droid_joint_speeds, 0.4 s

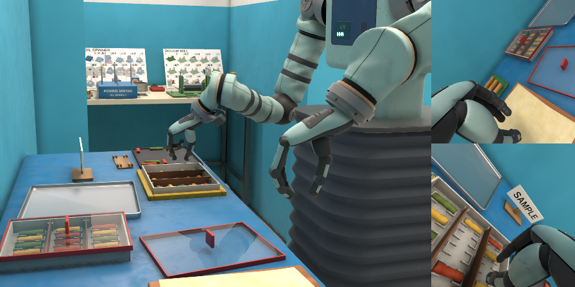R joints 14 12 -28 108 19 -114 82, 429 -173 861, -4 -18 -98, 95 -30 2, 9, tips 12 24 105, 13 54 106, 6 37 62. L joints 14 103 -41 117 71 -27 42, 387 431 963, 0 0 -100, -98 17 0, 22, tips 13 -22 105, 17 -56 105, 3 -57 105. Torso joints 326. Base. Camera 673 1021 1166, -26 -94 -22, -96 26 2

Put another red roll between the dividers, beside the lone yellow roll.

[0.24, -0.21, 0.49, -0.49, -0.05, -0.59, 1.27, 0.89, 0.000, 0.000, 0.000, 0.000, 0.000, 0.000, 0.000, 0.000, 0.000, -0.01, 0.01, 0.00, 0.00, 0.00, 0.02, 0.00, 0.73, 0.000, 0.000, 0.000, 0.000, 0.000, 0.000, 0.000, 0.000, 0.000, -0.001, 0.000, 0.000, 0.000]
